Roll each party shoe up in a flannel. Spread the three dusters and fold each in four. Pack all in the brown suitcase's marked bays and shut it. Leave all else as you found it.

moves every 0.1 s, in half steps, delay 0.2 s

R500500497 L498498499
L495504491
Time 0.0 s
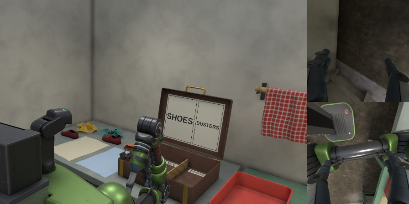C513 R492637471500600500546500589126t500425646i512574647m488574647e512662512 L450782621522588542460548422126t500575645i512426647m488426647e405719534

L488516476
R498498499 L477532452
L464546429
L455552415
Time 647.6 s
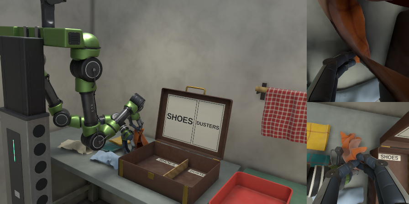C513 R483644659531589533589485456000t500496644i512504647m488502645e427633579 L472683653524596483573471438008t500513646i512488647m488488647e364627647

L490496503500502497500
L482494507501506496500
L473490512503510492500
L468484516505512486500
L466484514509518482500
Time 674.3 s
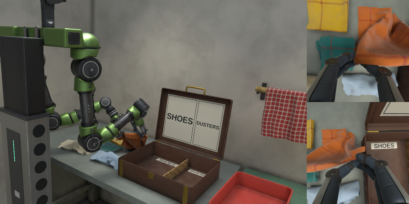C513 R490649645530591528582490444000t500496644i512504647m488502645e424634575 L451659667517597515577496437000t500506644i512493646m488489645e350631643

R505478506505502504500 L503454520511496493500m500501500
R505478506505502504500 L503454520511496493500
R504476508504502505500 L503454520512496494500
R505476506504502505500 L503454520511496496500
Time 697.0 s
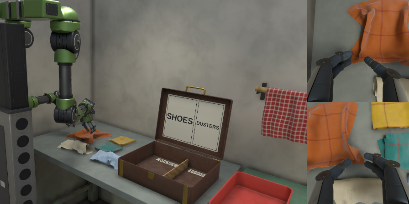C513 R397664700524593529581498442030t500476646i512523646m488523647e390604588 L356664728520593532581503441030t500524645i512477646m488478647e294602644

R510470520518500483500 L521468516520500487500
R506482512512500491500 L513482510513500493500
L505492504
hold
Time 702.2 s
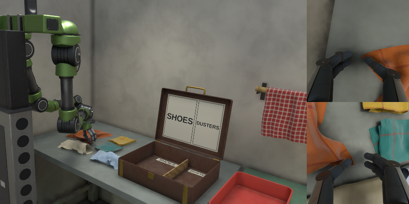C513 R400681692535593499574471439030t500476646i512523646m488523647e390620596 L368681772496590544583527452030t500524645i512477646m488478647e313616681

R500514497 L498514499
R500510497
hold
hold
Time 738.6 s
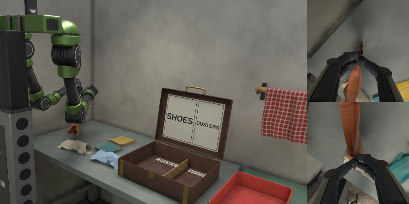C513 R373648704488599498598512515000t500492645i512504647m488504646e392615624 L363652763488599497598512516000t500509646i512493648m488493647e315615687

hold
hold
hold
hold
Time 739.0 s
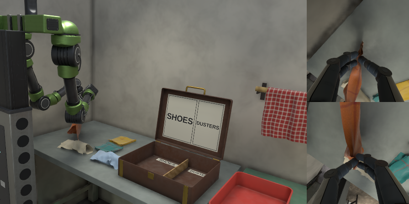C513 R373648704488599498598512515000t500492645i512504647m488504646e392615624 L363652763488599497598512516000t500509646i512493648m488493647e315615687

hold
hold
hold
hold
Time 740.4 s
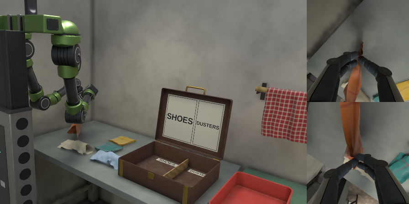C513 R373648704488599498598512515000t500492645i512504647m488504646e392615624 L363652763488599497598512516000t500509646i512493648m488493647e315615687

R501500496 L500498500
hold
hold
hold
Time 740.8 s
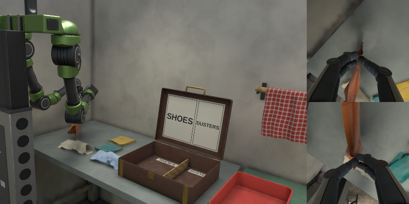C513 R373648703488599498598512515000t500492645i512504647m488504646e392615623 L363652764488599497598512516000t500509646i512493648m488493647e315614687

hold
hold
hold
hold
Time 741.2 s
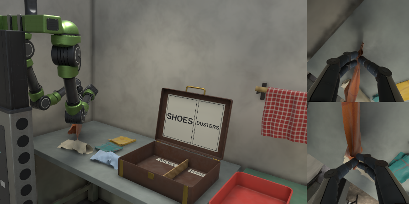C513 R373648703488599498598512515000t500492645i512504647m488504646e392615623 L363652764488599497598512516000t500509646i512493648m488493647e315614687

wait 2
R507504498500500503500 L508500499502500501500
R514508498499498504500 L518502499503500502500
R524514498499498507500 L524506501502500504500
R527516501499500507500 L527512501501500506500
R532520502499500507500 L530518503499500507500
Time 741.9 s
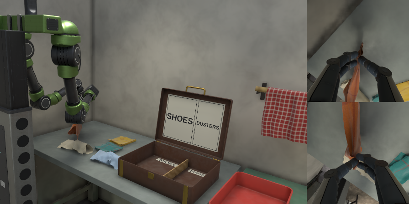C513 R374649703487599498598514516000t500492645i512504647m488504646e392615623 L365652764487599498598513516000t500509646i512493648m488493647e316614687

R532520502499500507500 L533520503499500507500
R533522503499500507500 L535522504499500507500
R535524504499500507500 L533524503499500507500
R538526504 L535524504501500506500
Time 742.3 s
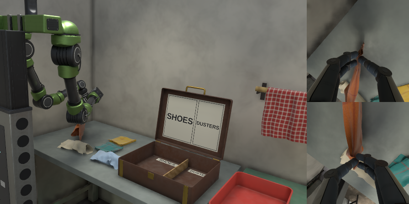C513 R380652704482598497597518516000t500492645i512504647m488504646e394615624 L370655765483598497597517516000t500509646i512493648m488493647e319613690

R538528504499500504500 L538526504501500506500
R538532504499500504500 L538528504499500504500
R538534504499500504500 L539530505499500504500
R539536502499500504500 L539532505499500504500
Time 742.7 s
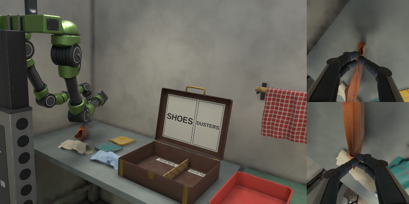C513 R386657705479598497596522516000t500492645i512504647m488504646e397614625 L376660766479598497596521516000t500509646i512493648m488493647e323611692

R538536504499500504500 L539532505
R538536504499500504500 L538532504500500503500
R538536504 L538532504500500503500
R538538504500500503500 L536532503501500506500
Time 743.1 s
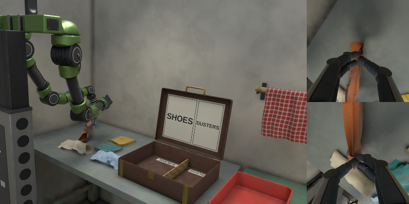C513 R392664706476597496596525515000t500492645i512504647m488504646e399613627 L383666767476597496596524515000t500509646i512493648m488493647e328608696

R536538503502500504500 L536534503
R536538503501500506500 L535534504499500504500
R533538503 L533534503500500503500
R532536504500500503500 L532530504500500503500
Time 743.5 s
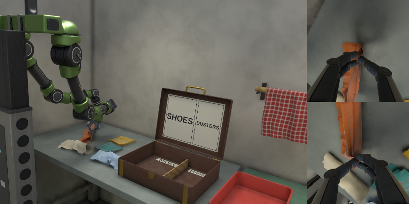C513 R399670707473596496595527515000t500492645i512504647m488504646e402612630 L389672768473596496595527515000t500509646i512493648m488493647e333604699

R530536503499500502500 L532528502500500503500
R530530503 L529526502
R529528502 L529522502
R526524502 L528520504
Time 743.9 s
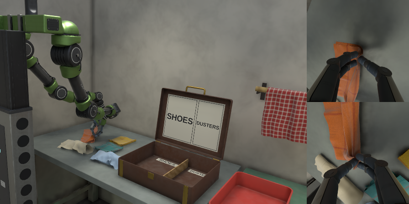C513 R405677708471596495594529515000t500492645i512504647m488504646e406609634 L395678769471596495594529515000t500509646i512493648m488493647e339599704

R526522502 L528516504
R526518502502500501500 L523514503
R522514502 L520510500
R513508500 L513506500
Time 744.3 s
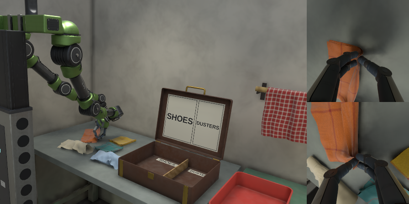C513 R409682709471596495594530515000t500492645i512504647m488504646e409607638 L400682770471596495594530515000t500509646i512493648m488493647e345592708

hold
hold
hold
hold
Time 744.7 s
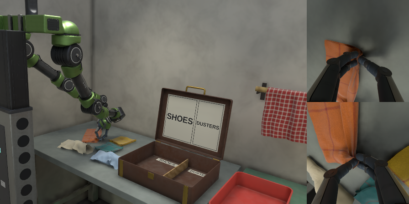C513 R412683710470595496594530515000t500492645i512504647m488504646e411605641 L403683770471596495594529515000t500509646i512493648m488493647e350586712

hold
hold
L495496496
hold
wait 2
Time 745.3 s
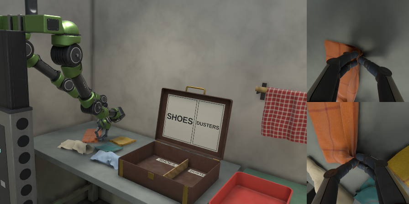C513 R412683709470595496594530515000t500492645i512504647m488504646e411605640 L403683770471596496594529515000t500509646i512493648m488493647e350586712

hold
Rt500510495i500492496m500493496 Lt500488494i500510495m500508496
Rt500499498i500504499m500504499 Lt500499498i500499498m500498499
Rt500487500i500517500m500516500 Lt500512500i500486499m500486500
Rt500482501i500521500m500520501 Lt500517500i500482499m500482500
Rt500483502i500519501m500518501 Lt500518501i500483500m500483501
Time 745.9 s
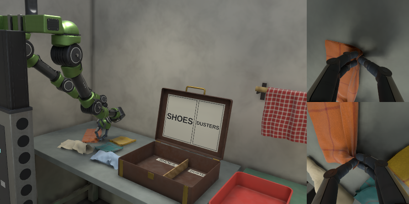C513 R412683709470595496594530515000t500492645i512504646m488505646e411605640 L402683770471596496594529515000t500509645i512493647m488493646e349587712

Rt500491500i500510500 Lt500510500i500490500m500491500
Rt500497500m500504500 Lt500503500i500496500
Li500499500
hold
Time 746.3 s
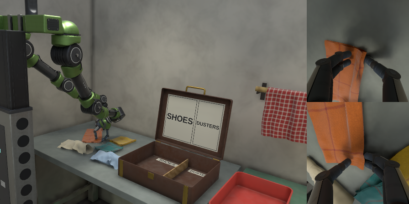C513 R412683709470595496594530515033t500474646i512524647m488524647e411605640 L402683770471596496594529515034t500526646i512476646m488476647e349587712

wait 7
R500494497 L498490496e505488504
R500480497e502478507 L498478496e505476504
R500462497e504462505 L498460496e503462502
R498446499e502452504 L496444495e498456499
R497438498e500446503 L496436495e497454498
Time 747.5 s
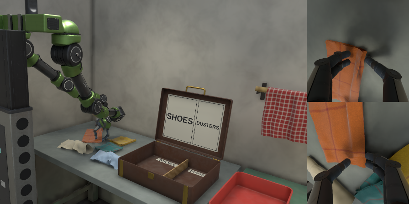C513 R412682709470595496594530515034t500474645i512525646m488525647e411604640 L402681770471596496594529515034t500526646i512475646m488475646e349586712

R498440496e502444504 L495438496e500448500
R498452496e504440508 L495450496e508432509
R500470497e506452512 L497468498e512438514
Re504472511 Le511460511
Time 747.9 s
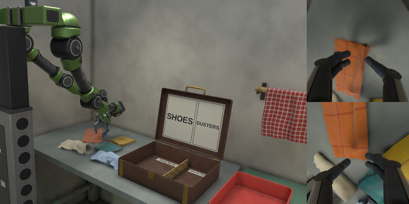C513 R412672709470595496594530515034t500474645i512525646m488525647e411596640 L402671770471596496594529515034t500526646i512475646m488475646e348579710

hold
hold
R498498499
hold
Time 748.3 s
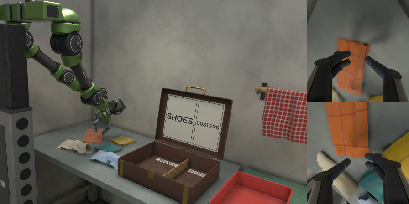C513 R412669709470595495594530515034t500474645i512525646m488525647e412590641 L402669770471596496594529515034t500526646i512475646m488475646e349572712

Rt500497500i500503500m500503500 Lt500503500i500498500m500497500
R499496502500506497500t500496500i500504500m500504500 L492496494501506498500t500504500i500496500m500496500
R499494507498512496500 L482494491501512496500
R500490513496524492500 L467492484501524493500
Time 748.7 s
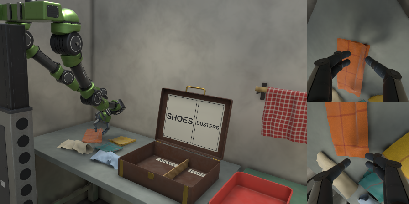C513 R412669709470595496594530515036t500473645i512526646m488526647e411591640 L402669770471596496594529515036t500527646i512474647m488474646e349573712

R499488517495532491500 L455488480502534491500i500499500
R498486522496540489500 L447486477501540488500
R500484523496542489500 L447486477503542487500
R502486524496542489500 L447486477503542487500
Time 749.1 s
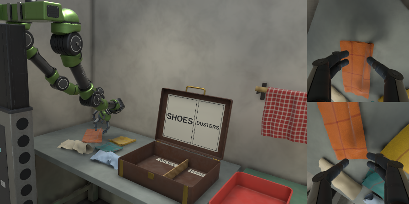C513 R412668712474597497597526501042t500470645i512529646m488529647e410592638 L397668768475597500597525501042t500530646i512471647m488471646e341583705

R503486525494542488500 L449486478503544487500
R500488526494542488500 L449486478501544488500
R500488526494542488500 L449488478501544488500
R498488526496542489500 L454488475501542488500
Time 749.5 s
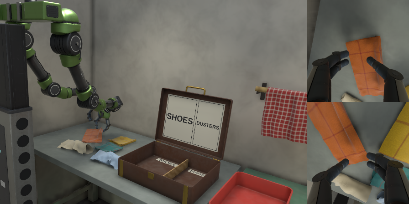C513 R413666717481598499595519475042t500470645i512529646m488529647e408594635 L388666764484598508596517476042t500530646i512471647m488471646e330593697

R496490525495542491500 L459490471501542488500
R495490526496544492500 L469490468500542490500
R495492529495544494500 L477494464499544492500
R492492529494544495500 L485494461499544492500
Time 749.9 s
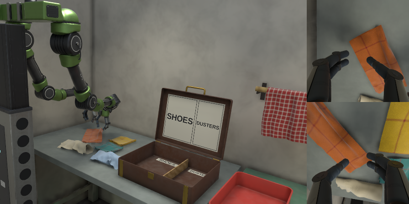C513 R412664721487599500587511451042t500470645i512529646m488529647e405596633 L381664760494599512587511452042t500530646i512471647m488471646e322598691

R491494528494542495500 L492496458498544493500
R491494528494542495500 L496496456498544493500
R488496529495542496500 L498496453498544493500
R488496529494544498500 L499496452498544493500
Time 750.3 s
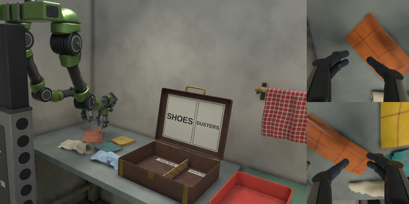C513 R411663727490599499571506430042t500470645i512529646m488529647e403596633 L378663754502599512572507431042t500530646i512471647m488471646e319600687

R488496529494544498500 L499496452498544493500
R488496529494544498500 L500496454498544493500
R488496529494544498500 L500498454498544493500
R487496530494544498500 L500498454499544494500
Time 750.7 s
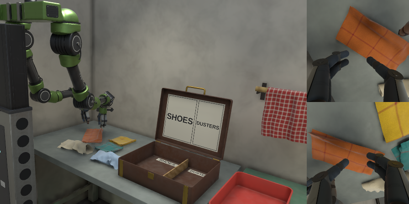C513 R409663732491600497551502414042t500470645i512529646m488529647e402595635 L379663746509599509551503414042t500530646i512471647m488471646e317601684

R487496530494542498500 L500496454498544496500
R490496525494536498500 L501496460498538496500
R493496519496530499500 L500496467498530496500
R496496512497520498500 L500498477498520496500
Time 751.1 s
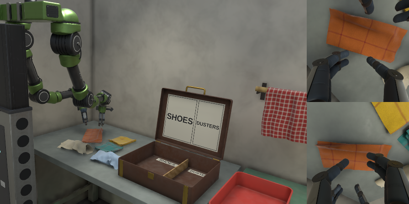C513 R407663738491599495527498404042t500470645i512529646m488529647e400594639 L379662738514599505527501404042t500530646i512471647m488471646e317602681

hold
hold
hold
hold
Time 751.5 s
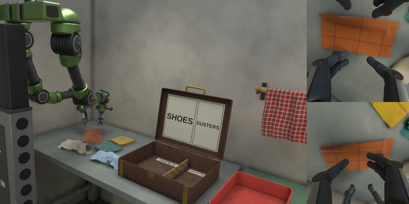C513 R407662740491599494516496401042t500470645i512529646m488529647e399592641 L379662735517599503516500401042t500530646i512471647m488471646e316602680

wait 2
R501500496 L500500500
L503502500
hold
L501500498
R500498497
hold
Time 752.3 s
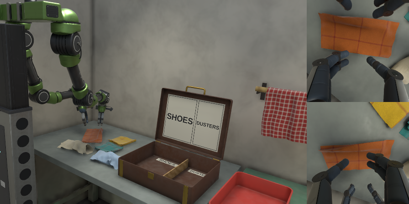C513 R407663740492599494516496401042t500470645i512529646m488529647e399593641 L379663735517599502516500401042t500530646i512471647m488471646e317602681

hold
R498506496 L501506498
R498516496502502501500 L503516500502502501500
R498530493502504504500 L506530499502506501500
R498542493502506504500 L507542501502508501500
R498550493502508504500 L509548502499508502500
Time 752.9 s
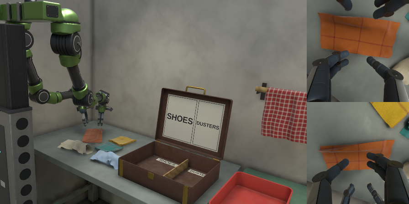C513 R407664740491599494516496401042t500470645i512529646m488529647e399593641 L379664735517599503516500401042t500530646i512471647m488471646e317602681

R496554492502508504500 L508552503499508502500
R495554494505508504500 L506554502
R495554494503506502500 L507554501502506501500
R496546495 L506546499
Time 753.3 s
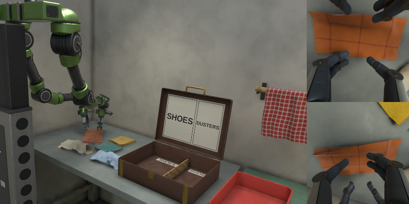C513 R406672739489599496512497401042t500470645i512529646m488529647e399592642 L381672736516599501511500401042t500530646i512471647m488471646e320600684

R496536495502502501500 L504536498
R497520498 L501520498
L500510497
hold
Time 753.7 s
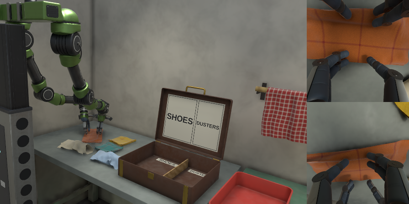C513 R405681738487599497509498400042t500470645i512529646m488529647e399591644 L382680736515599501508500400042t500530646i512471647m488471646e322599687

R500498497
hold
hold
R502502497 L504502498
R504508495 L507506498500500497500
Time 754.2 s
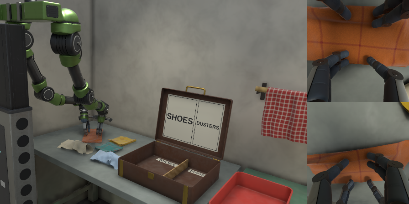C513 R405682738487599498509499400042t500470645i512529646m488529647e400591644 L382682736515599502508500400042t500530646i512471647m488471646e323599687

R506510495499500502500 L510510497
R506510495 L508510496
L505506496
L502502497
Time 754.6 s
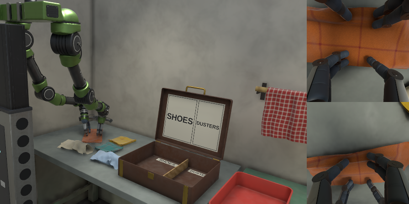C513 R406684738486599497509498400042t500470645i512529646m488529647e400590645 L383683736516599501509500400042t500530646i512471647m488471646e323598688

R500500497
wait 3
R500500497 L501502498
R498502496 L501504498
R497504498 L501506498
